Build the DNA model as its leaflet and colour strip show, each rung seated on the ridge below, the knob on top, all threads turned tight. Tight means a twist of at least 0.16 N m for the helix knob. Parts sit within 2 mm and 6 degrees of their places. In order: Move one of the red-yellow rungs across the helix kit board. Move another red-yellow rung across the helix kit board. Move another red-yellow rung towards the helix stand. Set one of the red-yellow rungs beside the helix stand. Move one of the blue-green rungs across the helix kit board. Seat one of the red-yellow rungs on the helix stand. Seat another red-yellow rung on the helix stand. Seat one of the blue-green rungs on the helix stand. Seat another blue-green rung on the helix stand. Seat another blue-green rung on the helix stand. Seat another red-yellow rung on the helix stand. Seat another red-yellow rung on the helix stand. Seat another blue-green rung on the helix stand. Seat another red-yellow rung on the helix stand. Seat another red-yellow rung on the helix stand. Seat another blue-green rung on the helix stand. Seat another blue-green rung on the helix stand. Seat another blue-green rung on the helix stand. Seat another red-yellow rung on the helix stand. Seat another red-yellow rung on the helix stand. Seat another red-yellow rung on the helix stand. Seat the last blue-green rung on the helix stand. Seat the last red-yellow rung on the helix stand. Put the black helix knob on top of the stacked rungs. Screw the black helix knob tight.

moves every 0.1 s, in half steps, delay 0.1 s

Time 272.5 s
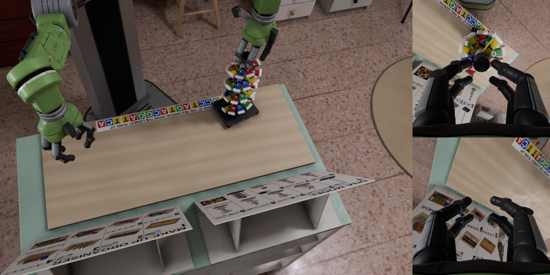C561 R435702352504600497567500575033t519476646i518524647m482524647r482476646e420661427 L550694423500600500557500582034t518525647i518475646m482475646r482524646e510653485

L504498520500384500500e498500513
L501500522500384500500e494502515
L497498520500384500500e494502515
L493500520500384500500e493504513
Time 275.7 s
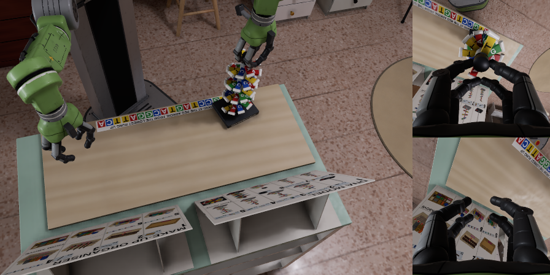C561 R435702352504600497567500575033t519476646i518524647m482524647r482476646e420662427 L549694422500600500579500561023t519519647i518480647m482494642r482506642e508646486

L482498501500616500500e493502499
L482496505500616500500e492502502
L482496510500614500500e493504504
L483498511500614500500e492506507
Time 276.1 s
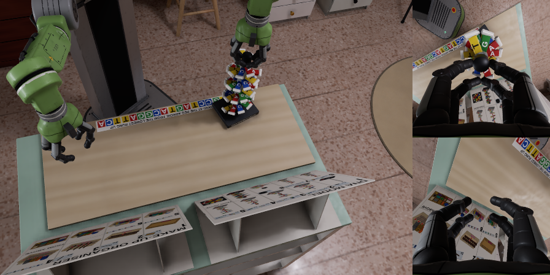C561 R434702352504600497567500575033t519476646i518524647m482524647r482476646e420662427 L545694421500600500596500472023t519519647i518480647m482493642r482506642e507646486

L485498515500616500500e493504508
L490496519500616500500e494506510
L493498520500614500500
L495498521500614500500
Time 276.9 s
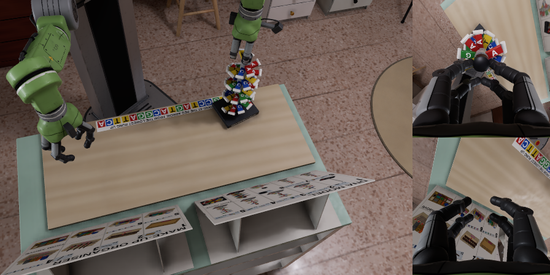C561 R434702352504600497567500575033t519476646i518524647m482524647r482476646e420662426 L542694427500600500463500407023t519519647i518480647m482493642r482506642e503646492

L513496516500616500500
L516496512499608498500t500491497i501514496m500502499r500498499
L511496508499570498500t500497499i500505499m500501500r500499500
Lt500501500i500499500m500499500r500501500
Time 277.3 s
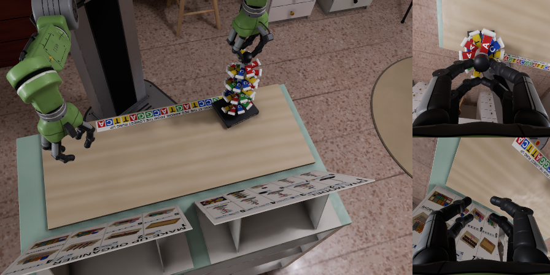C561 R435702352504600497567500575033t519476646i518524647m482524647r482476646e420662426 L545694429500600500408500460023t519520647i518480647m482493642r482506642e504646493

L501498502500504500500m500499500r500501500
Lt500501500i500498500m500498500r500502500
Lt500501499i500498499m500497500r500503500
Lt500505499i500494499m500491501r500509501
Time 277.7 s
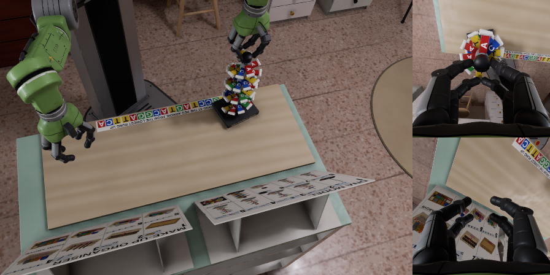C561 R435702352504600497567500575033t519476646i518524647m482524647r482476646e420662426 L545694429500600500406500465028t519522647i518478647m482492643r482508643e504646493

Lt500505499m500488502r500513502
Lt500503500i500498500m500488503r500513503
Lt500499500m500491502
Lm500494502r500506502
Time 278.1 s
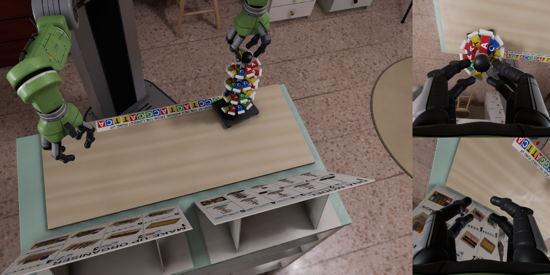C561 R435702352504600497567500575033t519476646i518524647m482524647r482476646e420662426 L545694429500600500406500465037t519527646i518474646m482480645r482520645e504646493

hold
Lm500498501
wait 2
L493498499500454500500
L486498496500406500500
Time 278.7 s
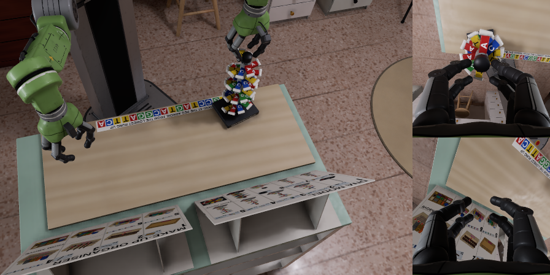C561 R435702352504600497567500575033t519476646i518524647m482524647r482476646e420662426 L545694429500600500406500465034t519525646i518475646m482476646r482524646e504646493

L486498492500386500500
L489500488500386500500
L492500486500386500500
L495500487500384500500
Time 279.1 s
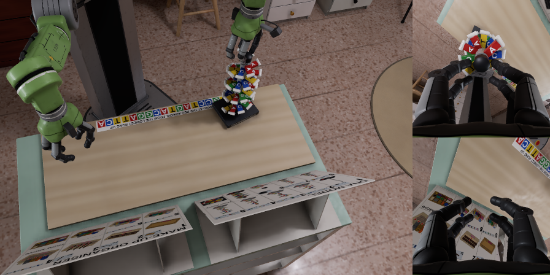C561 R435702352504600497567500575033t519476646i518524647m482524647r482476646e420662426 L543694428500600500445500416034t519525646i518475646m482476646r482525646e504651491

L500498487500386500500e507512483
L502498487500386500500e508500485
L507498487500384500500e508498485
L509498488500384500500e508498485
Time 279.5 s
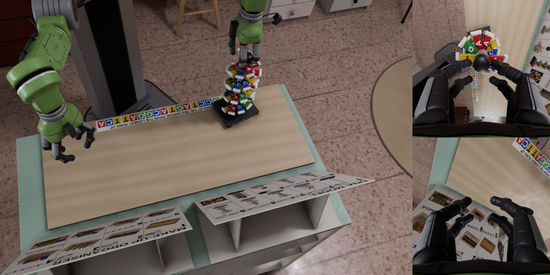C561 R435702352504600497567500575033t519476646i518524647m482524647r482476646e420662426 L542694424500600500535500406034t519525646i518475646m482476647r482525646e505653488

L511500492500386500500e508498486
L515498494499386498500
L517498498500384500500e510502490
L517498502500384500500e510496493
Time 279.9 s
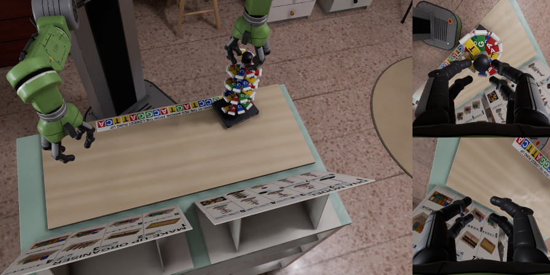C561 R435702352504600497567500575033t519476646i518524647m482524647r482476646e420663426 L545694421500600500593500464034t519525646i518475646m482476646r482525646e507653485

L518498504500386500500e509498495
L516500509500386500500e508502498
L516498512500384500500e505500502
L512498514500384500500e503500505
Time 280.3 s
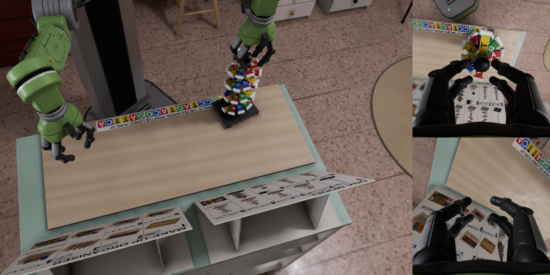C561 R435702352504600497567500575033t519476646i518524647m482524647r482476646e420663426 L548694421500600500589500545034t519525646i518475646m482476646r482525646e509653484

L510500518500386500500e502504508
L508498519500386500500e500502509
L504498520500386500500e497502511
L500498521500384500500e497502511
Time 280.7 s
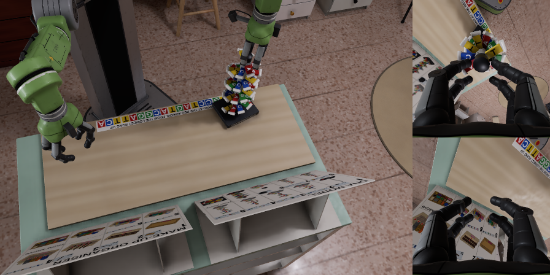C561 R435702352504600497567500575033t519476646i518524647m482524647r482476646e420662426 L551694424500600500527500596034t519525646i518475646m482476647r482525646e510653486

L495500521500384500500e497504511
L493500520500386500500e495502512
L489498517500386500500e492500511
L487498514500384500500e493506508
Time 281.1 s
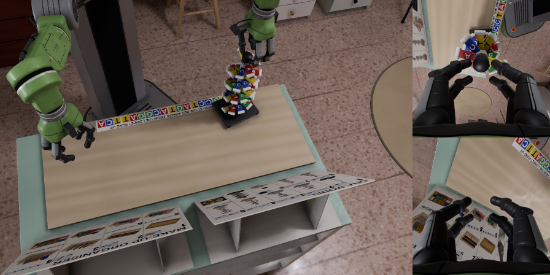C561 R435702352504600497567500575033t519476646i518524647m482524647r482476646e420662426 L550694428500600500446500584034t519525646i518475646m482476647r482525646e508654489

L485500510500384500500e492512507
Re501500497 L484500509500394500500t500498500i500502500m500503500r500498500e495518503
L489498506500432500500t500495500i500504500m500505500r500495500
Li500504500
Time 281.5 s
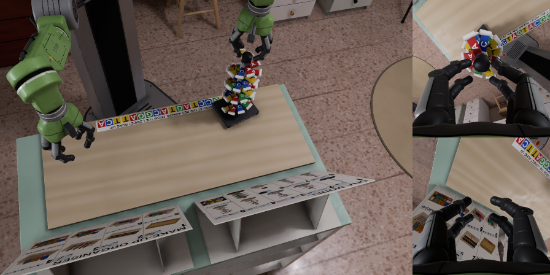C561 R435702352504600497567500575033t519476646i518524647m482524647r482476646e420662426 L547694430500600500402500518033t519525646i518475646m482476647r482524646e506656491

L499498503501496502500t500495500i500504500m500505500r500495500
Lt500501500i500505500m500504500r500495500
L500498504500500500500t500494498i500509497m500508497r500492497
Lt500487495i500519493m500517493r500484493
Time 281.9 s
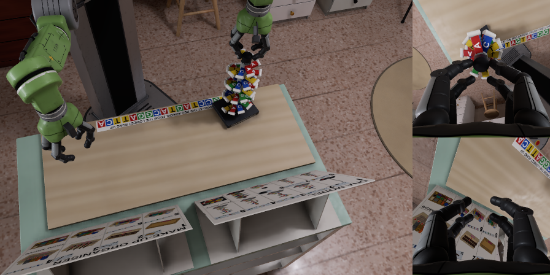C561 R435702352504600497567500575033t519476646i518524647m482524647r482476646e420662426 L547694430500600500400500507027t519521647i518478647m482482647r482519646e506657490

L499500503t500480492i500526489m500523489r500478489
L501498502500508500500i500525489m500518491
L507498501500546500500t500480492i500526489m500512494r500488495
L513498500500588500500
